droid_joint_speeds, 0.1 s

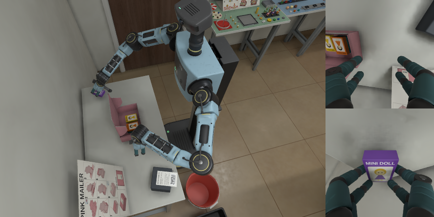R joints 68 31 -99 58 50 -54 -6, 641 -301 858, 42 -28 -86, 57 82 0, 47, tips 19 -30 131, 19 33 131, -19 24 131, -19 -23 131. L joints 54 70 -70 121 72 -72 -40, 423 242 970, 15 -15 -98, 0 99 -15, 69, tips 19 43 131, 19 -43 131, -19 -43 131, -19 42 131. Torso joints 801. Base. Camera 375 667 2016, -12 -51 -85, -97 25 -1

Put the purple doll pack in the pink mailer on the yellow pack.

[0.16, 0.55, -0.12, 1.27, -0.25, -0.26, 0.26, 0.71, 0.000, 0.000, 0.000, 0.000, 0.000, 0.000, 0.000, 0.000, 0.000, 0.000, 0.000, 0.000, 0.01, 0.00, 0.01, -0.01, 0.01, -0.01, -0.01, 0.38, 0.000, 0.000, 0.000, 0.000, 0.000, 0.000, 0.000, 0.000, 0.000, 0.000, 0.000, 0.000, -0.005, 0.000, 0.000, 0.00]
